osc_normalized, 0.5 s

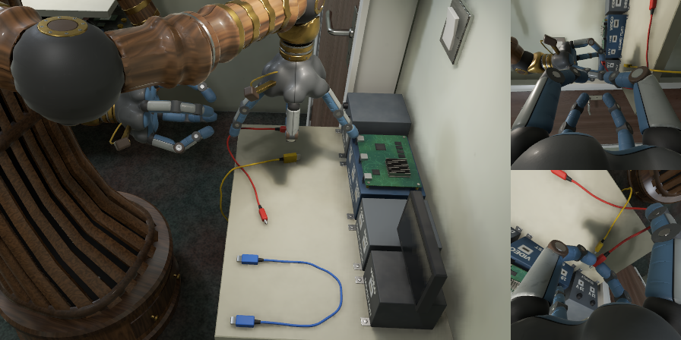R 678 39 98, 0 0 -100, -27 96 0, 6, tips 0 -12 162, 116 0 177, 0 13 162, -129 0 171. L 512 -7 137, 96 27 -3, 16 -69 -71, 47, tips 0 33 178, 33 0 179, 0 -33 179, -33 0 179. Camera 834 -668 679, -23 69 -69, 95 31 0

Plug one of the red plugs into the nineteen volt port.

[0.000, 0.000, 0.000, 0.000, 0.000, 0.000, 1.00, 0.000, 0.000, 0.000, 0.000, 0.000, 0.000, 0.000, 0.000, 0.000, 0.000, 0.000, 0.000, 0.349, 0.119, 0.007, 0.151, 0.079, -0.022, 0.51, 0.000, 0.000, 0.000, 0.000, 0.000, 0.000, 0.000, 0.000, 0.000, 0.000, 0.000, 0.000]
